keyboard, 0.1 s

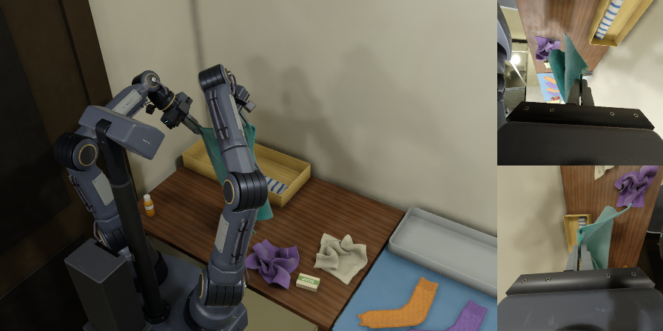R -61 858 1284, 28 87 41, -50 50 -71, 4. L -211 941 1372, 63 78 -2, 37 -28 88, 3. Base. Camera 1376, -3 63 78, 100 5 0

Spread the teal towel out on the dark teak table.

R> a6 f2 s2 k1 x2 L> a7 r4 w1 i1 j2 x3
